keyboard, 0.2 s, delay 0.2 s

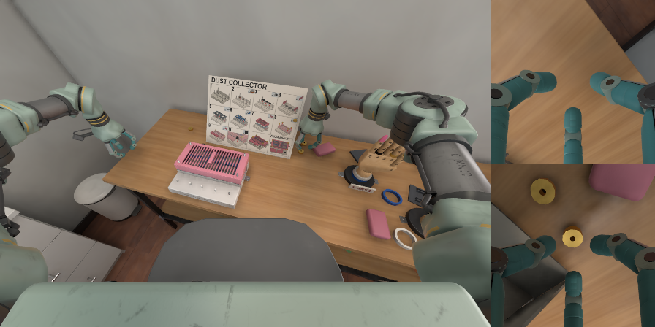R 265 532 523, 0 100 0, 9 0 -100, 38, tips 0 -27 147, 23 13 147, -23 14 147. L -513 511 474, -5 100 5, -88 -7 47, 37, tips 0 27 147, 23 -13 147, -23 -13 147. Base. Head 0 52. Camera 591, 0 79 61, 100 0 0

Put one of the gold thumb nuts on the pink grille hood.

R> d1 f8 x7 thumb 0 4 1 index -5 -2 1 middle 5 -3 0 L> x1
